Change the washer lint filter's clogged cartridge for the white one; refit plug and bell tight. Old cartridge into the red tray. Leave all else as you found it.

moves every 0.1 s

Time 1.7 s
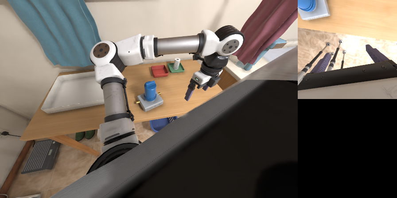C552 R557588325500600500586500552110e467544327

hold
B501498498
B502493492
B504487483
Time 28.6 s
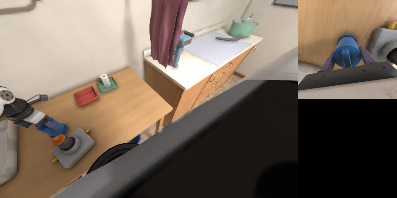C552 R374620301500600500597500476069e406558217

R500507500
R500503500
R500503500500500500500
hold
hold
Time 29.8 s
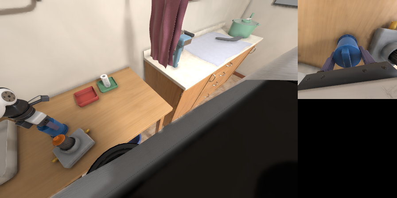C552 R374621301500600500597500476069e406558217

hold
hold
hold
R500494500
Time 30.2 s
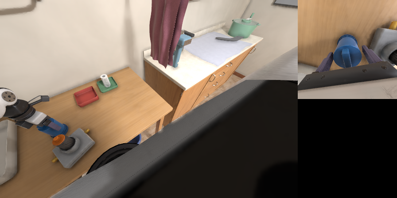C552 R374621301500600500597500476088e406558217

R500481500500502500500
R500469499500503500500
R500462499500503500500
R506462496500504500493
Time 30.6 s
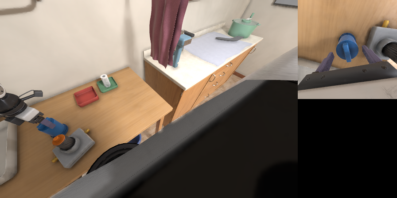C552 R374610301500600500596500472088e407553217

R519464488500504500500
R534469478500505500470
R545476471500505500500
R551482468500505500460e524492461
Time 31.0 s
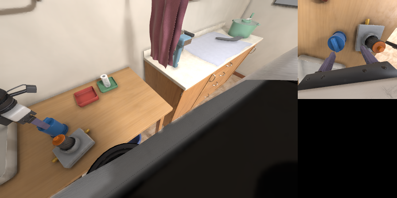C552 R386597293499600500594501466070e414545206

R552489468500505499473
R546497472500505499500
R533506479500504499500
R520509488
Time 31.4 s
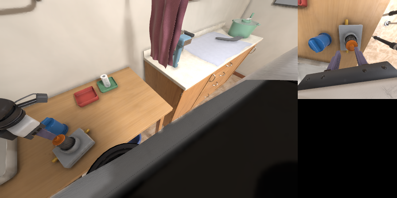C552 R405595281499600500591501459043e423545192

R509507495500501499500
hold
hold
hold
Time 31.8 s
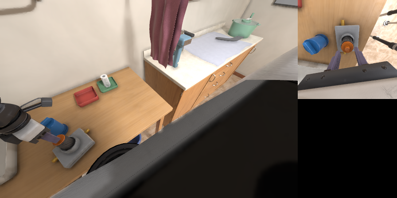C552 R407597280500600500591500458043e424546191

R500508500499500500491
R500516501499500500486
R500517501
R500512500
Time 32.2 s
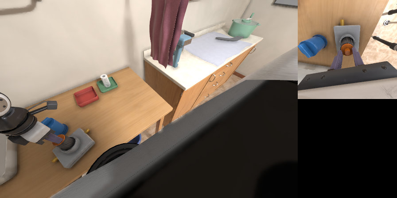C552 R407602280500600499591500458029e423547191

R500506500
R500502500501500500471
R500500500
hold
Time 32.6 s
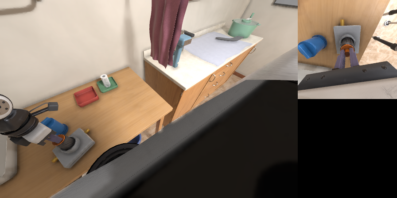C552 R407603280500600500591500458015e423548190

hold
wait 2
R500484500500503500500
R500470502499505500500e500490505
R503472515499506500500
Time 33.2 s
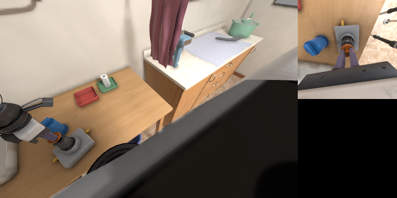C552 R407596281500600500589500454014e424546191

R506486531500506500500
R509508545500508500500
R511528553500509500500
R512542553500510500500
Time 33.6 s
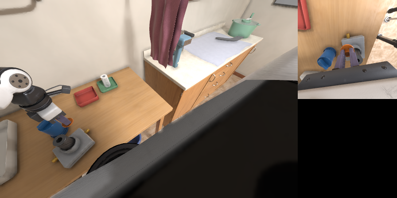C552 R411601300500600499583499444014e414544207

R511549549501510500500e473521547
R509554541501510500500e477527541
R508555534501510500500e481530535
R505546522501508500500e488524523
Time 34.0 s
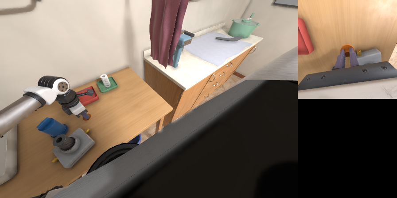C552 R415623316500600499574499433015e405554226

R503534511501506500500
R501518503
hold
hold
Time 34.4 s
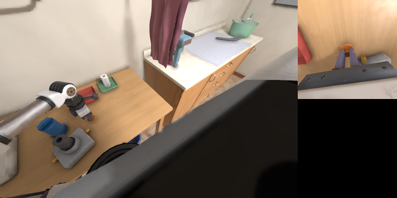C552 R416629318500600500571500430014e403558229

hold
R500506500
R500511500
R500511500
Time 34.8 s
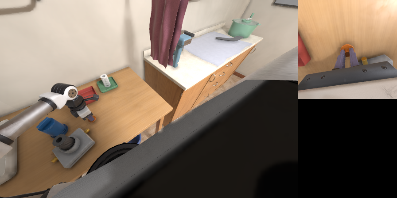C552 R415632318500600500571500430014e403559229

R500507500
hold
hold
R500502500500500500520
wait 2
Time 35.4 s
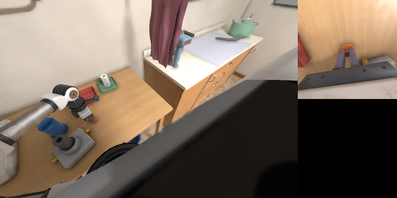C552 R415633318500600500571500430014e403560229

hold
hold
R500500500
R500498500500500500506
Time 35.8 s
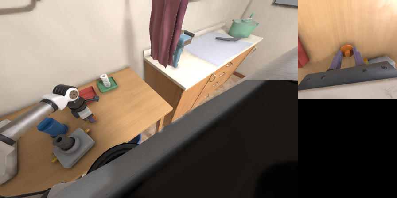C552 R415634318500600500571500430040e403560229

R500486500
R499472499500500500509
R498458493
R496450484500500500510
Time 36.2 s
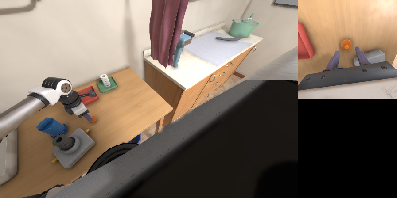C552 R415620316500600500571500430056e404554227

R494450473e513481470
R492456463500500500509
R489464454
R489472449499500500505
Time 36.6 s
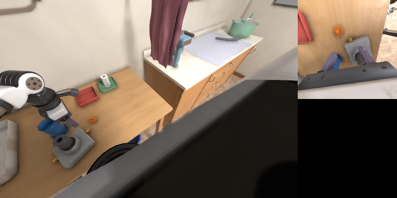C552 R411603300500600501571501430074e411548211

R489482448
R490492451
R492502463
R495509477
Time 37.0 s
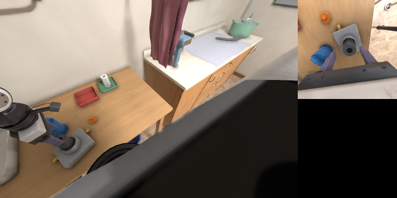C552 R407601282500600500571500430074e421549193

R497508490
R499503497
hold
hold
R500511500500500500497
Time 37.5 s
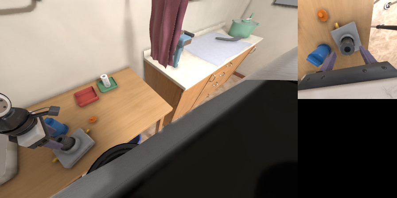C552 R407602280500600500571500430074e422550191

R500520500e497513498
R501523500
R501519501
R500514501501500500490
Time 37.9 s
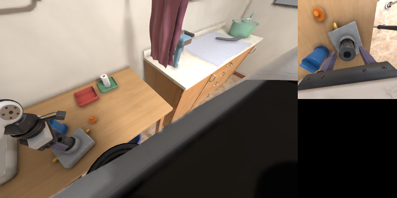C552 R407610280500600500571500430071e421554191

R500510500
R500505499500500500500
R500502500500500500460
R500500500500500500460
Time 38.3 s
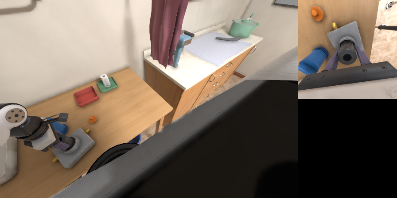C552 R407613280500600500571500430047e421556190

R500500500500500500460
R500500500500500500490
R500500500500500500490
R500500500500500500490
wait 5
R500485500
R500470500
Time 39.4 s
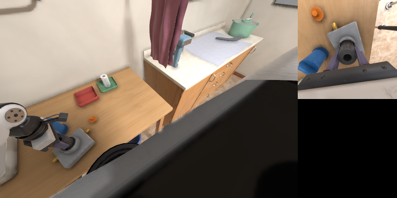C552 R407611280500600500571500430047e421555190

R500465500
R498469504
R493477526
R489486550
